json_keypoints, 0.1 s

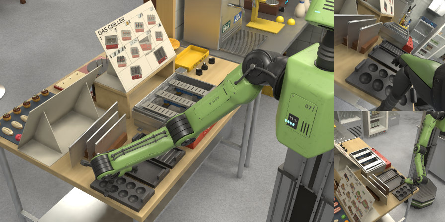R 375 -517 878, 1 -11 -99, -95 -30 3, 96, tips 15 -26 116, 21 119 116, 4 119 118, -13 120 113. Base. Camera 937 407 2008, -52 -60 -60, -76 65 0
{"arm": {"points": [374.0, -503.7, 997.5, 430.3, -499.8, 876.8, 319.8, -534.9, 879.9], "thumb": [15.1, -25.5, 115.9], "index": [21.0, 118.5, 116.2], "middle": [4.3, 119.4, 117.7], "ring": [-12.5, 120.3, 113.4]}, "base": [0.0, 0.0, 0.000]}

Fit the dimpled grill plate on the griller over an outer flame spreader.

{"arm": {"points": [367.0, -501.2, 983.9, 427.4, -500.7, 865.1, 316.8, -535.8, 865.4], "thumb": [15.2, -25.5, 116.0], "index": [21.0, 118.5, 116.3], "middle": [4.3, 119.8, 117.6], "ring": [-12.6, 120.3, 113.4]}}
